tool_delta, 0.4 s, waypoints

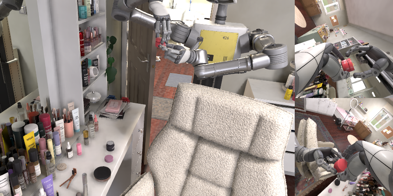R 76 266 1097, 0 100 1, 30 1 -95, 60, tips 12 12 133, 25 89 135, 7 88 135, -11 44 71. L 80 297 1096, -94 -34 6, 9 -6 99, 24, tips 14 -23 134, 18 -77 135, 7 -49 68, -11 -47 60. Camera 921, 3 45 89, 100 -6 0

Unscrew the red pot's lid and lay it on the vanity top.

R499503500499500593499t500500500i500500500m500501500r500500499 L500500500500500500485t506458483i506544481m500501501r500500500
